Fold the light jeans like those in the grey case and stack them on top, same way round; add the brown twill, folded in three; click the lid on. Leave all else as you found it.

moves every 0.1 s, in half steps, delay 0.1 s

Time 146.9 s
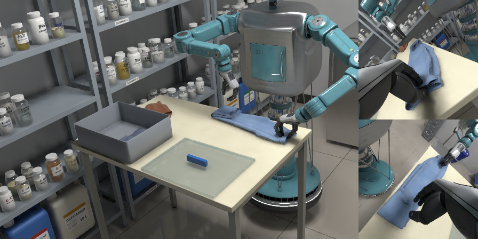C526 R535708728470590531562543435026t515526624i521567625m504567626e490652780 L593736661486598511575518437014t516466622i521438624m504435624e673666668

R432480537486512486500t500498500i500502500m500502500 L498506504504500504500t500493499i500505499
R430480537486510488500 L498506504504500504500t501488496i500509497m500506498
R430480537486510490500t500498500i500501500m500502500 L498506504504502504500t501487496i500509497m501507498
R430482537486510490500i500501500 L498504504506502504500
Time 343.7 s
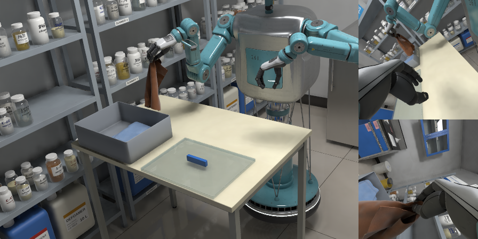C526 R453646705434575511441458431000t515544622i519555625m503552623e504683749 L576675662492600503594509466030t515476625i521431626m504431626e671647646

R474496474e470484518
R476498478496500504500e474484518
R482498484e484488510
R486500488498498502500
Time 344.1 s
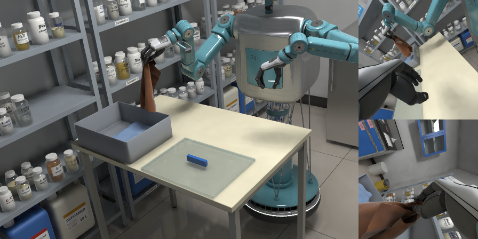C526 R447645699432573509442454432000t515543622i519555625m503552623e498679752 L576675662492600503594509466030t515476625i521431626m504431626e671647646

R492500490
R494498494
hold
R500500500
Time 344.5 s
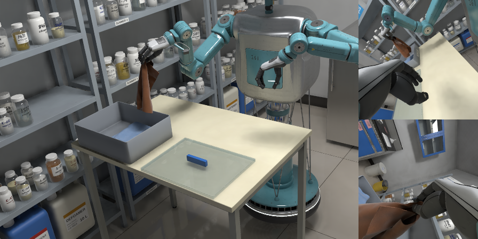C526 R445645697431572508443453432000t515543622i519555625m503552623e497678752 L576675662492600503594509466030t515476625i521431626m504431626e671647646

hold
hold
hold
hold
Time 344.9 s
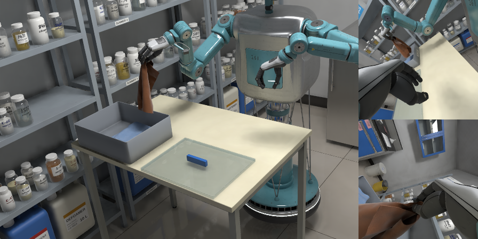C526 R445645697431572507443453432000t515543622i519555625m503552623e497678752 L576675662492600503594509466030t515476625i521431626m504431626e671647646

hold
hold
hold
hold
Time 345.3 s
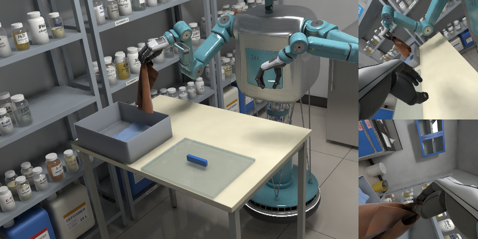C526 R445645697431572507443453432000t515543622i519555625m503552623e497678752 L576675662492600503594509466030t515476625i521431626m504431626e671647646

hold
hold
hold
hold
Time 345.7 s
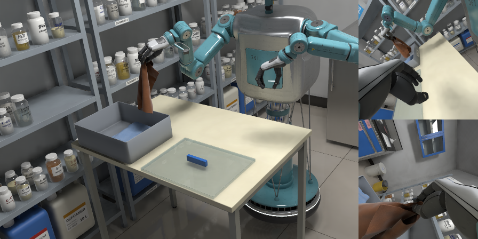C526 R445645697431572507443453432000t515543622i519555625m503552623e497678752 L576675662492600503594509466030t515476625i521431626m504431626e671647646

hold
hold
hold
hold
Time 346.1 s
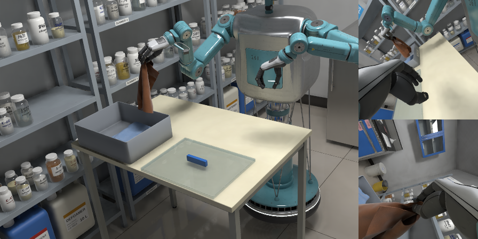C526 R445645697431572507443453432000t515543622i519555625m503552623e497678752 L576675662492600503594509466030t515476625i521431626m504431626e671647646

hold
hold
R498500500
R498500500502500496500
R498500500506500494500
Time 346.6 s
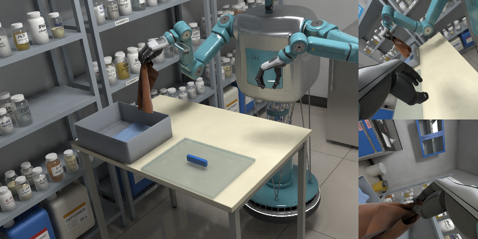C526 R445645697431572507443453432000t515543622i519555625m503552623e497678752 L576675662492600503594509466030t515476625i521431626m504431626e671647646

R498498498508500494500
R496500498508500494500
R494500498510500492500
R494500498512500488500
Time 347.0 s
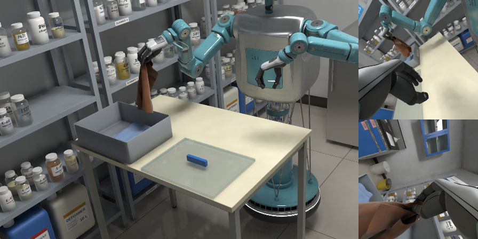C526 R445645697435575511441459430000t515543622i519555625m503552623e496675751 L576675662492600503594509466030t515476625i521431626m504431626e671647646

R494500498514500486500
R492500496516500486500
R492500496518500486500
R492500498518500486500
